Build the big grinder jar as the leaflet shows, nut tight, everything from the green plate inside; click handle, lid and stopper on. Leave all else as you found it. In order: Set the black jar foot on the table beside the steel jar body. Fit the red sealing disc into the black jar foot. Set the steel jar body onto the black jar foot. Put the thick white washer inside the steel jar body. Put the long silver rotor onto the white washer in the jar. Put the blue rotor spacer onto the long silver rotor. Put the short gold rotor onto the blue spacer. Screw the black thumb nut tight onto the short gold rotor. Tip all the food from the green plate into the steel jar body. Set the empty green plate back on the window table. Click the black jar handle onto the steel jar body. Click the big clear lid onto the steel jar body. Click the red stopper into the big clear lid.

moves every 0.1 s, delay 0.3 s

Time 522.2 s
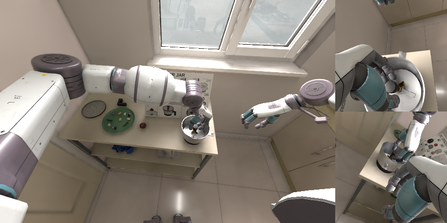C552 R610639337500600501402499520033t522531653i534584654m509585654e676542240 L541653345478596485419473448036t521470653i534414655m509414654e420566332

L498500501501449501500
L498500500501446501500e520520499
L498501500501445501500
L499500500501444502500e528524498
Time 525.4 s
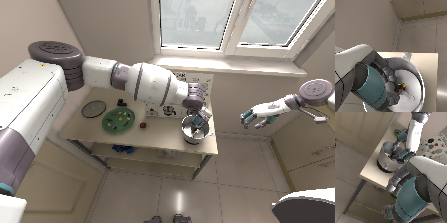C552 R610639337500600501402500520033t522531653i534584654m509585654e676542240 L541653345476597490412474460023t522464653i534421655m509421654e424554335

L499502499499538500500
L499502498499538500500t499486496i499507498e505524499
L500502498499538500500e504544495
L499502498499542501500e508549494
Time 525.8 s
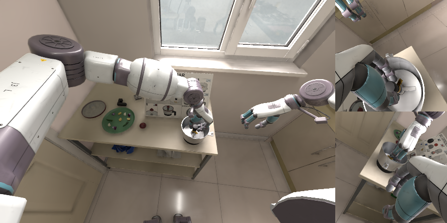C552 R610639337500600501402499520033t522531653i534584654m509585654e676542240 L541653344474597505405474515023t522464653i534421655m509421654e426555335

L498502499499546501500e515543494
L498502499500550501500
L498502499500554501500
L497502499500556501500
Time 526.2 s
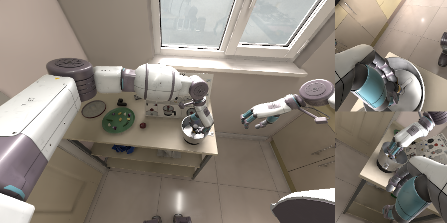C552 R610639337500600501402500520033t522531653i534584654m509585654e676542240 L541653344482597519432474569022t521464653i534422655m509420654e430572333

L497502500500556501500e529492505
L497502500500556502500
L497502501500556502500e525485505
L498501501500557501500
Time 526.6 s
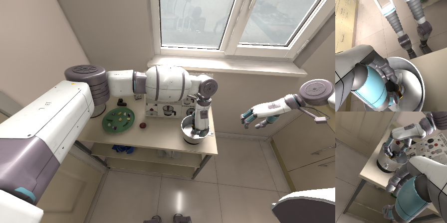C552 R610639337500600501402500520033t522531653i534584654m509585654e676542240 L541653344503597526504474596023t521464653i534422654m509421654e440573335

L498501502501557501500e516482504
L498502502501552501500
L498502502501544501500
L499501502500530501500e504487502
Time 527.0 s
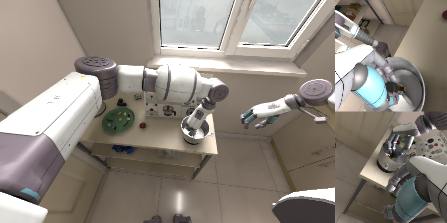C552 R610639337500600500402499520033t522531653i534584654m509585654e676542240 L540653345521597516575474561022t522465653i534422654m509421654e448566337

L499501501500514501500
L500500501500500500500
hold
Lt495486496m500503498
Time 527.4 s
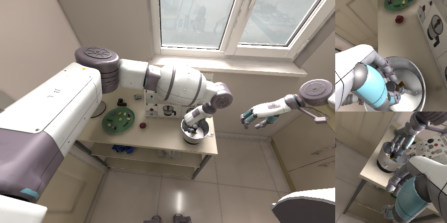C552 R610639337500600501402499520033t522531653i534584654m509585654e676542240 L540653345525597505594475521022t525464653i533422654m509422654e450561338

hold
hold
hold
L500500500500500500500t498494498i500503499m500502499
L500500500500498500500t500501500i500501500m500501500
